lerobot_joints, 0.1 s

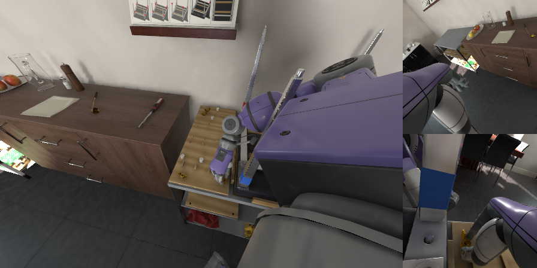R joints 80 91 -94 114 120 -52 -87, 243 -314 22, -20 0 -98, 1 100 0, 6, tips 15 31 124, 16 60 125, 6 44 68, -10 41 59. L joints 26 125 38 76 117 -89 8, 435 408 590, 0 0 -100, -100 0 0, 96, tips 15 12 123, 21 -106 124, 4 -106 125, -13 -107 122. Torso joints 394. Base. Head -50 45. Camera 150 -62 533, 45 -54 -71, -77 -64 0
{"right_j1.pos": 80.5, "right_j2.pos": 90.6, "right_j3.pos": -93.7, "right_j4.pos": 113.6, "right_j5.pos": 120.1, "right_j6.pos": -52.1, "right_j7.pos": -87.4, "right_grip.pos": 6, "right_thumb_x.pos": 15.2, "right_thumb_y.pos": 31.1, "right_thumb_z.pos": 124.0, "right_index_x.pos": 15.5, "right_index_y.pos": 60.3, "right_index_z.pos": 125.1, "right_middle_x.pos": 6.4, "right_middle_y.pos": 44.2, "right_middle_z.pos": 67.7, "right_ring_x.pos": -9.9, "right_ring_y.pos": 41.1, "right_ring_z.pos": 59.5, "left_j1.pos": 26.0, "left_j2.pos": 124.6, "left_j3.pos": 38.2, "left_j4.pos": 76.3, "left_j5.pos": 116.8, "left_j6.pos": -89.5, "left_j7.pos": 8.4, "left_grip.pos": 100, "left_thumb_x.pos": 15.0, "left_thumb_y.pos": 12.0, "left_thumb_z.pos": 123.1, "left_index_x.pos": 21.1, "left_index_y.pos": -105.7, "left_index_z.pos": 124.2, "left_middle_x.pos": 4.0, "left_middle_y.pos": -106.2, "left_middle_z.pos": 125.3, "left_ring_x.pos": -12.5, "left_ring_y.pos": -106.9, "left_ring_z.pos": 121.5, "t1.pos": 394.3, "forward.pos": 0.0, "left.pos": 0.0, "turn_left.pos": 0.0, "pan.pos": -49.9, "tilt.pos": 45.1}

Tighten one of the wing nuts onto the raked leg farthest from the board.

{"right_j1.pos": 80.5, "right_j2.pos": 90.6, "right_j3.pos": -93.7, "right_j4.pos": 113.6, "right_j5.pos": 120.1, "right_j6.pos": -52.2, "right_j7.pos": -87.4, "right_grip.pos": 7, "right_thumb_x.pos": 15.2, "right_thumb_y.pos": 30.1, "right_thumb_z.pos": 124.0, "right_index_x.pos": 15.5, "right_index_y.pos": 61.3, "right_index_z.pos": 125.1, "right_middle_x.pos": 6.4, "right_middle_y.pos": 44.1, "right_middle_z.pos": 70.2, "right_ring_x.pos": -9.9, "right_ring_y.pos": 40.6, "right_ring_z.pos": 61.5, "left_j1.pos": 26.0, "left_j2.pos": 124.6, "left_j3.pos": 38.2, "left_j4.pos": 76.3, "left_j5.pos": 116.8, "left_j6.pos": -89.4, "left_j7.pos": 8.4, "left_grip.pos": 100, "left_thumb_x.pos": 15.0, "left_thumb_y.pos": 12.0, "left_thumb_z.pos": 123.1, "left_index_x.pos": 21.1, "left_index_y.pos": -105.6, "left_index_z.pos": 124.2, "left_middle_x.pos": 4.0, "left_middle_y.pos": -106.2, "left_middle_z.pos": 125.3, "left_ring_x.pos": -12.5, "left_ring_y.pos": -106.9, "left_ring_z.pos": 121.5, "t1.pos": 394.3, "forward.pos": -0.1, "left.pos": 0.1, "turn_left.pos": 0.0, "pan.pos": -49.9, "tilt.pos": 45.1}
